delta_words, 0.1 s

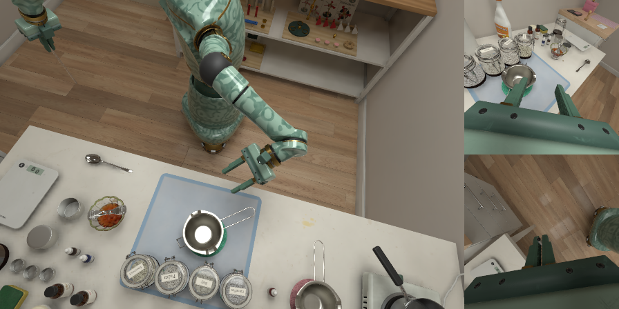R -596 679 735, -21 98 5, 61 9 79, 5. L 56 691 255, -78 52 -35, -41 0 91, 56. Base. Camera 913, 8 89 44, 100 -9 0

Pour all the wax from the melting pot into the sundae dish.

R right 0 close 5 L right 0 tipaway 0 B500500500
